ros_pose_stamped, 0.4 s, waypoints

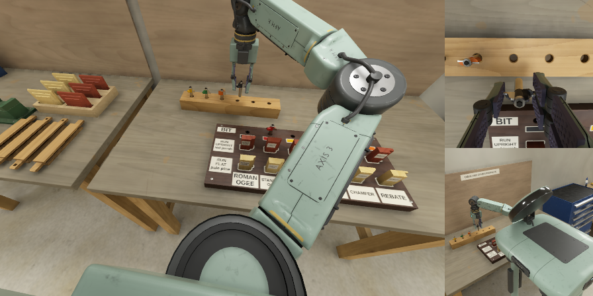R 797 28 136, 1 -1 -100, 1 -100 1, 36. Base. Head 9 52. Camera 231 12 472, 61 9 -78, 15 -99 0
pose: {position: {x: 0.7972, y: 0.0278, z: 0.1364}, orientation: {x: 1.000, y: 0.003, z: 0.007, w: 0.004}}
gripper: {position: 0.0356}
base: {forward: 0.0000, left: 0.0000, turn_left: 0.000}
head: {pan: 0.150, tilt: 0.900}

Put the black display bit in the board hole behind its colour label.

pose: {position: {x: 0.6969, y: -0.0071, z: 0.1261}, orientation: {x: 1.000, y: 0.010, z: 0.002, w: 0.014}}
gripper: {position: 0.0000}
